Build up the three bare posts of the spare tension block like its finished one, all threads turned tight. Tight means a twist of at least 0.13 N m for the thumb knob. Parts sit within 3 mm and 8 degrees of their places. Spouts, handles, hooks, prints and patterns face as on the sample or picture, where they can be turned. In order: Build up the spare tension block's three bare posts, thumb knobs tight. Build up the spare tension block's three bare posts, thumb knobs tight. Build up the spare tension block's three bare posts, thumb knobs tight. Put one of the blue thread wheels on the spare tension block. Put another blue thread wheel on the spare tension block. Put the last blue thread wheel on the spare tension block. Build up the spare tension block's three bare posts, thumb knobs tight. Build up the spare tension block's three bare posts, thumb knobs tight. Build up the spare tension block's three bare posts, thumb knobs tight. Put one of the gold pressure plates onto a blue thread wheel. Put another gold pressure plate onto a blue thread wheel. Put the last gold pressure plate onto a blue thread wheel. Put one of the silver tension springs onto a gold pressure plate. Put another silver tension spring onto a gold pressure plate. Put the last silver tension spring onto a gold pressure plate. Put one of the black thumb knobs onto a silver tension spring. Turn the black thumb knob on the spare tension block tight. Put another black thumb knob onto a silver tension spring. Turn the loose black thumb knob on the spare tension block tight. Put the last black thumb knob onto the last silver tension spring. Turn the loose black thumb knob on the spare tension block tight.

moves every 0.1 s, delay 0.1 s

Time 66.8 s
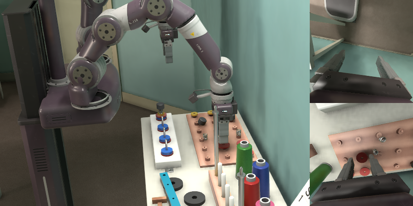C524 R541688590499600500494500600047e496578596 L502669734500600500493500600094e460558714

hold
hold
R499508500
R499515500
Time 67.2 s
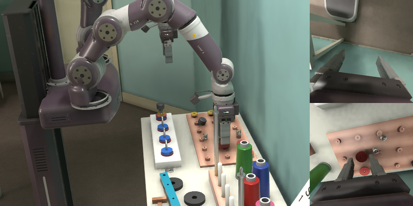C524 R541689590500600500494500600047e496578596 L502669734500600500493500600094e460558714

R500513500
R499508500
R499504500
hold
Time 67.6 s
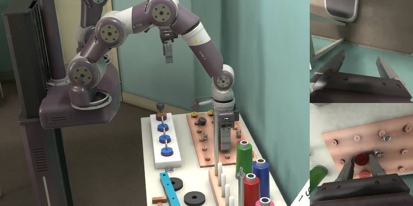C524 R541694590500600500494500600047e499582595 L502669734500600500493500600094e460558714

hold
R499499500500500500490
hold
hold
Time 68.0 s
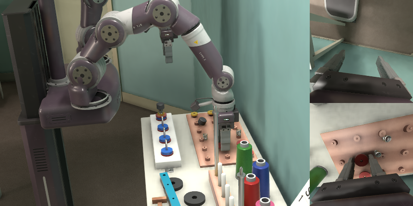C524 R541695590500600500494500600045e499582595 L502669734500600500493500600094e460558714

hold
hold
hold
R498491501
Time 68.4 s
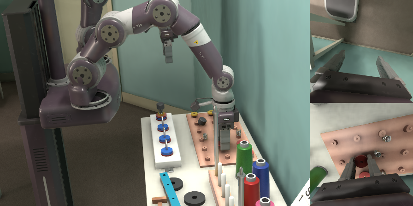C524 R541695590500600500494500600037e499582595 L502669734500600500493500600094e460558714

R494482504
R482477512
R469477521
R463479526
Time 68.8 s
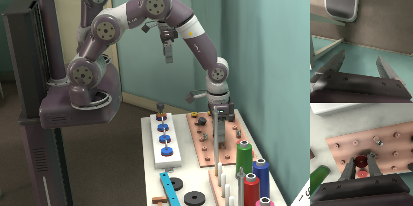C524 R536687593500600500494500600037e495577597 L502669734500600500493500600094e460558714

R460482528
R459485528
R458488528
R458489528
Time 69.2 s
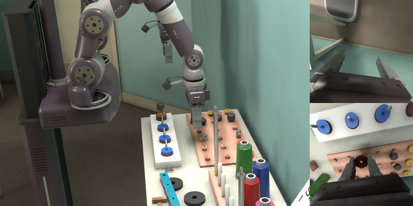C524 R519680605501600500494501600037e482565604 L502669734500600500493500600094e460558714

R458491529
R459493529
R460496527
R469501520
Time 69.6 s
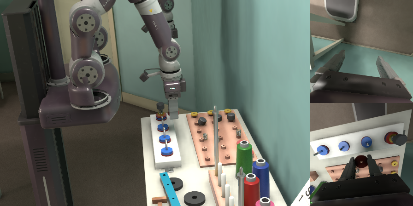C524 R501677617501600500494501600037e469559610 L502669734500600500493500600094e461558714

R480505513
R490504506
hold
R499500500500500500500
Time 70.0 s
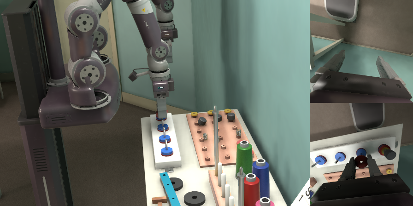C524 R493678621500600500494500600037e465558613 L502669734500600500493500600094e461558714

hold
hold
R499505499
R499510499
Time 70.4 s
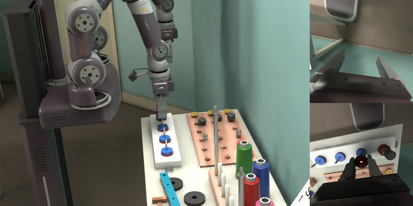C524 R493679622501600500494500600037e465558613 L502669734500600500493500600094e461558714

R499510500
R499509500
R499512499
R499514499
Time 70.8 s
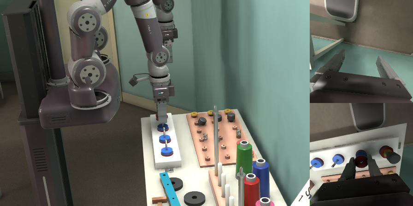C524 R493683622500600500494500600037e469561614 L502669734500600500493500600094e461558714

R499512500
R499508500500500500513
R499504499
hold
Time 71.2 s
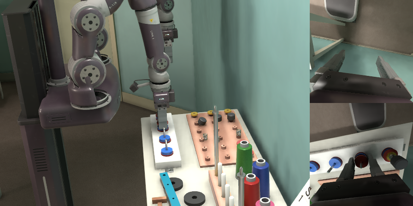C524 R493688622500600500494500600050e474564616 L502669734500600500493500600094e461558714

hold
hold
hold
R500489500
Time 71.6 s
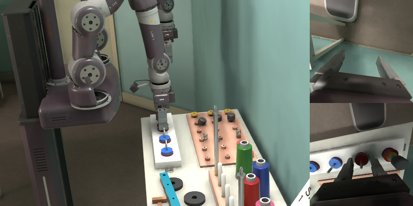C524 R493689621500600500494500600050e474565616 L502669734500600500493500600094e461558714

R503478498500500500503
R514472492
R528471485
R539478479500500500500
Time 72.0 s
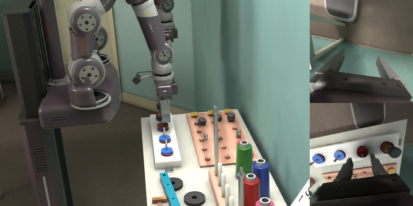C524 R496681620500600500494500600053e469560613 L501669735500600500493500600094e461558714

R545488475
R548497474
R549502474
R549506474
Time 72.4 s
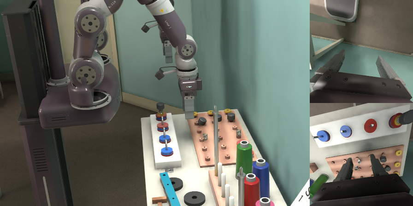C524 R518675610500600500494500600053e475561607 L502669734500600500493500600094e461558714

R548509473500500499500
R547511474
R547514474
R546518475
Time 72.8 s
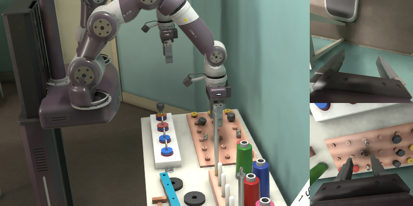C524 R539679599499600500494500600053e489570602 L502669734500600500493500600094e460558714

R543520477
R531520483
R518517490
R508510495
